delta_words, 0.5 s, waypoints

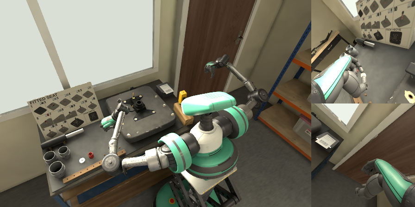R 422 861 1184, 11 99 9, -40 -4 92, 55, tips 15 12 125, 21 82 126, 4 82 126, -13 83 122, -28 85 109. L -291 1019 778, -5 100 -2, 98 5 17, 4, tips 17 -33 106, 18 -59 108, 6 -45 64, -10 -42 57, -22 -41 52. Base. Camera 1914, 1 71 71, 100 -2 0

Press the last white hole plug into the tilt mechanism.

R right 0 tipaway 0 open 1t500500500i500500500m500500500r500500500l500500500 L right 63 down 28 away 85 cw 2 close 4t501497498i501505497m500501501r500500501l501500500 B500500500
